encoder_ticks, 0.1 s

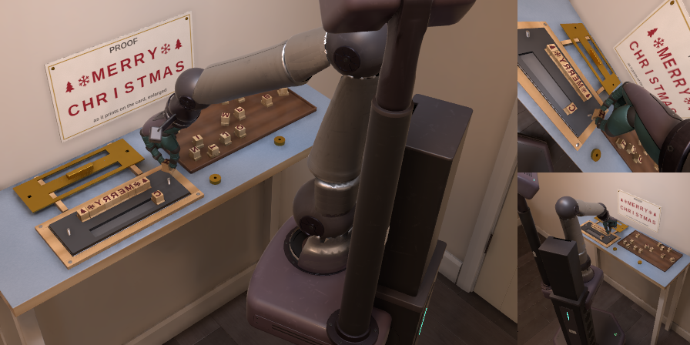R joints 3 -4 -1 126 -13 28 9, 421 -38 78, -12 -10 -99, 99 -11 -11, 5, tips 15 32 124, 16 60 125, 7 45 63, -10 43 56, -22 42 51. Torso joints 567. Base. Camera -205 874 1013, 31 -68 -66, -90 -43 2
2088,1999,2038,3483,1900,2364,2155,5,15,32,124,16,60,125,7,45,63,-10,43,56,-22,42,51,567,0,0,2048

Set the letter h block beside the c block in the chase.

2057,2035,2156,3469,1683,2445,2593,0,17,47,119,17,47,120,7,45,62,-11,43,56,-22,42,51,567,0,0,2048
